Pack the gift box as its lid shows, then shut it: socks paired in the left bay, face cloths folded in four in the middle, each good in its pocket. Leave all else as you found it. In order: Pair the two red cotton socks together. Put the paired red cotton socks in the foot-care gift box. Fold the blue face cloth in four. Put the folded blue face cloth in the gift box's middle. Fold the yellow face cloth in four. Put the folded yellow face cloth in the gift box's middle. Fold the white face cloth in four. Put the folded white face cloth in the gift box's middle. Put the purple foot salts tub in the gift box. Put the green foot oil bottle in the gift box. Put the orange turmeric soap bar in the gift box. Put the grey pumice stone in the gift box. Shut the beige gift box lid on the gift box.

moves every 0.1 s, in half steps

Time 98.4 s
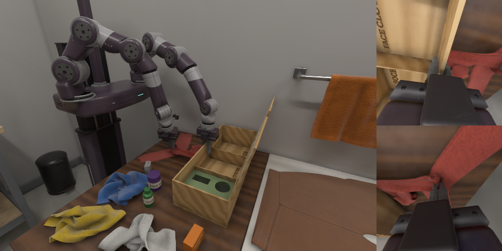C523 R475617457511596525405503531004e444498439 L520613438499600501411499546011e484505468

hold
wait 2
L520502487
R476504506 L524502485
R474504507 L525502483
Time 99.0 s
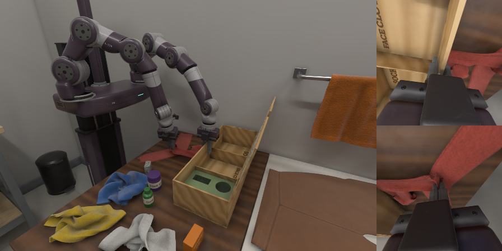C523 R475617457511596525405503531005e444497439 L520614438499600501411499546011e485505468

L525502483
R474504507 L525502483
R472504508 L526502482
hold
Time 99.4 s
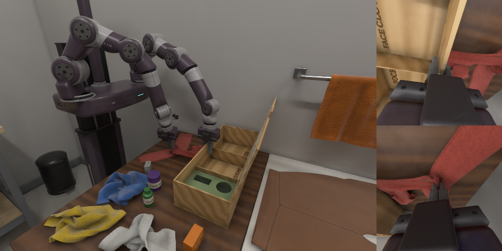C523 R474617457512596524405504531006e443497439 L521614438499600501411499546011e485506468

hold
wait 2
L526500484
R472504508 L527502483
R471504509 L528502481
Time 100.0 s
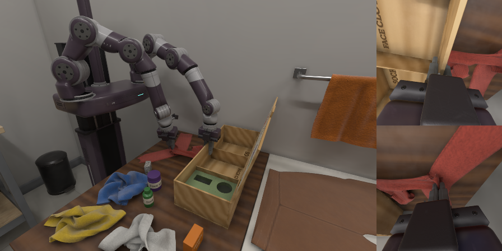C523 R474617457512596524405504531006e443497439 L521614437498600501411498546011e485507468

R469506510 L528502481
R468506508 L530502480
R468506508 L530502480
hold
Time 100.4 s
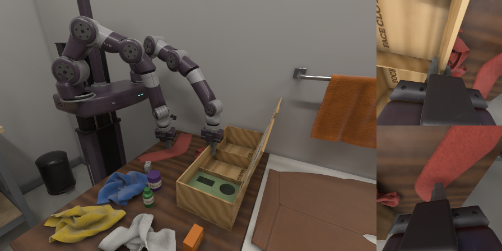C523 R470618459508596526405500530000e443497440 L525614435499600501411499546012e486509467

R499500498500500500500 L497498499500500500500
R499500498
hold
L495498503
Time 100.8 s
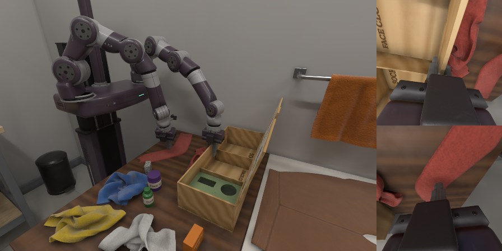C523 R471618458508596526405500530000e443497440 L525614435499600500412499548011e486509467

hold
L496498502500496500523
hold
L496498502500498500500
hold
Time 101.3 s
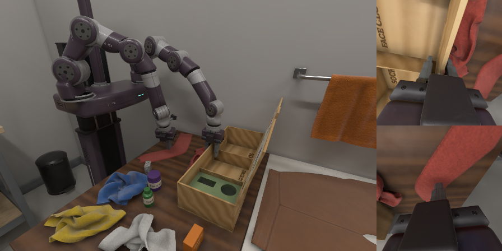C523 R471618458508596526405500530000e443497440 L525614435499600500412499547034e486509467

hold
hold
R493492490496494500500 L498488501
R488486477491486500507 L498476501
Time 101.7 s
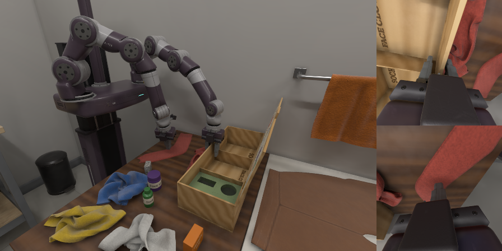C523 R470617457507597524404501528000e443497440 L525613435499600500412499547034e486508467

R482478466487478500500 L497466499
R480476458485472501504 L497460499
R479474455485472501500 L497456499500502500500
R479474455483472502503 L497458499
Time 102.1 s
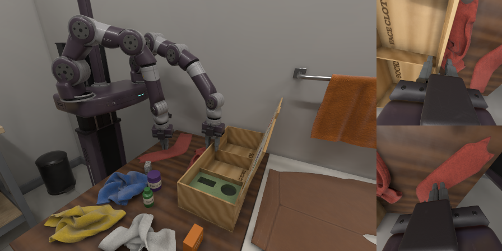C523 R466612448503599515400502509008e445490438 L525605435499600500412499547034e485502468

R479474455482472500500 L497458499
R479476455483470502500 L495462498
R479474452481470503500 L492464497499502498500
R482474453483472502504 L486470496499502498503
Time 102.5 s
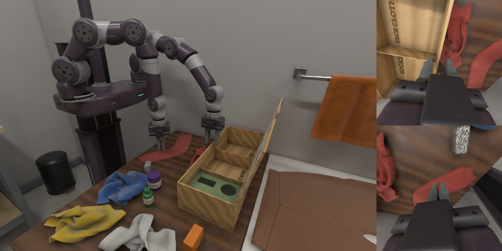C523 R463607439500600503401501488012e449482436 L524598434500600500412500548034e484496468

R482476457488470499500 L486476496
R480480461496466500500 L485482497
R480480463498466501500 L484488495
R483478464498466501504 L481490494500500500504
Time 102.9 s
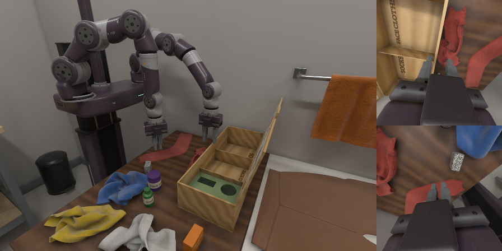C523 R460602430500600500407500464016e451476431 L521594433500600500412500548041e482492468

R486480464500466500500 L481492494
R486480464500468500500 L481492494500502500500
R485480463500468500500 L478492493
R485480463500468500504 L477494494500500500504
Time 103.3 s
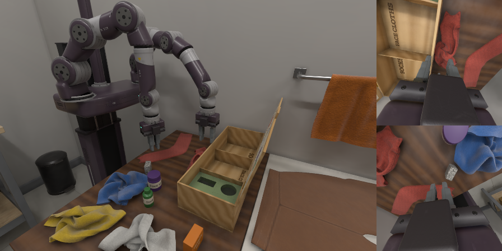C523 R458598423500600501418500443020e448472425 L517593432500600500413500549045e479490468

R485478463498466501500 L477496494
R486478464498466501500 L478496493501502502503
R488480464497468499500 L480498492
R490480464500468500505 L481502494
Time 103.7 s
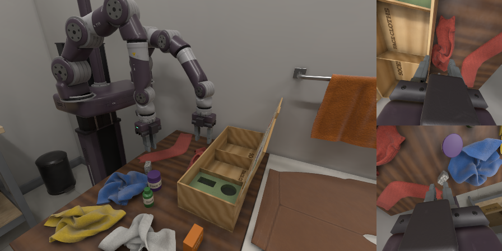C523 R456593415500600500434500425025e445468418 L514593430500600500413500549048e477489467

R492478463500466500500 L481502494
R497478463500466500500 L480504492500500500505
R497480463500468500500 L477508491
R501482463500468500504 L477514490499500498503
